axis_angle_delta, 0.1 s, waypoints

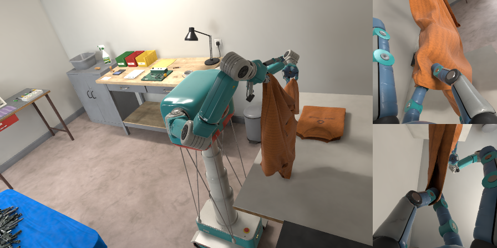R 461 -206 1553, 15 81 -56, -73 47 49, 0, tips 0 -2 123, 75 0 122, 0 4 127, -75 0 122. L 429 249 1285, 18 -96 -23, -94 -24 25, 0, tips 0 2 125, 81 0 120, 0 -10 125, -80 0 120. Base. Camera 760 -1075 2000, -54 65 -54, 84 50 -23

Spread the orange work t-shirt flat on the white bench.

right position: 1.2 -2.4 -1.6; rotation: 0.28 0.73 -0.62 17.5; thumb: 0.0 3.0 -2.7; index: 0.1 0.0 0.0; middle: 0.0 -4.8 -4.7; ring: 0.0 0.0 0.0
left position: 2.2 2.2 5.0; rotation: 0.93 -0.18 0.32 5.6; thumb: 0.0 -3.3 -2.9; index: 0.4 0.0 -0.3; middle: 0.0 4.3 -4.4; ring: -0.4 0.0 -0.3
base: 0.0 0.0 0.0
